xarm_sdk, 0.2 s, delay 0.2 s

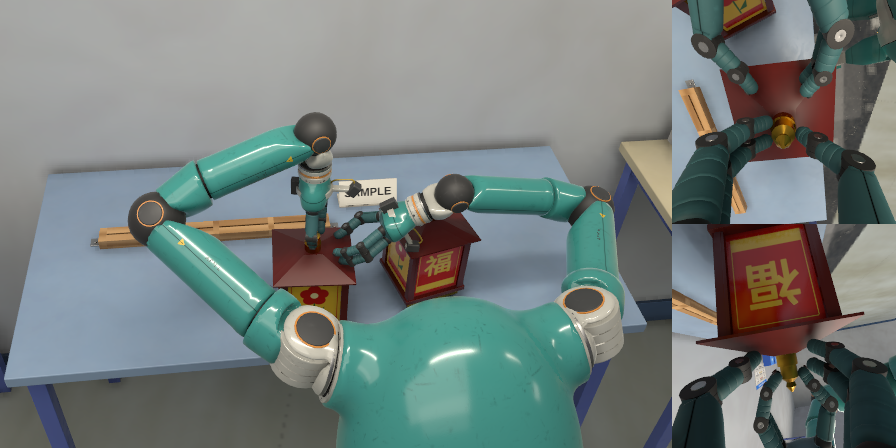R 381 131 199, 2 87 -49, -99 9 12, 50, tips 0 -34 146, 12 33 146, -12 33 147. L 382 186 229, 0 0 -100, -98 22 0, 24, tips 0 21 145, 12 -20 146, -12 -20 146. Base. Camera -668 324 1241, 72 -12 -68, -14 -99 3
right.set_servo_cartesian([380.9, 130.9, 199.0, 166.2, 59.7, -107.2])
right.set_gripper_position(335)
right.move_thumb(0.0, -33.8, 145.6)
right.move_index(11.5, 33.0, 146.5)
right.move_middle(-11.5, 33.1, 146.8)
left.set_servo_cartesian([382.2, 186.4, 228.8, 180.0, -0.1, -102.8])
left.set_gripper_position(165)
left.move_thumb(0.0, 21.3, 145.0)
left.move_index(11.5, -20.5, 146.4)
left.move_middle(-11.5, -19.9, 146.4)
base.move(0.0, 0.0, 0.0)

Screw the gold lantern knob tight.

right.set_servo_cartesian([380.0, 131.7, 191.0, 164.4, 58.6, -108.5])
right.set_gripper_position(346)
right.move_thumb(0.0, -35.8, 145.7)
right.move_index(11.5, 32.7, 146.5)
right.move_middle(-11.5, 33.4, 146.8)
left.set_servo_cartesian([382.3, 186.8, 228.4, 180.0, 0.0, -67.2])
left.set_gripper_position(186)
left.move_thumb(0.0, 21.8, 145.0)
left.move_index(11.5, -22.6, 146.4)
left.move_middle(-11.5, -22.0, 146.4)
base.move(0.0, 0.1, 0.0)
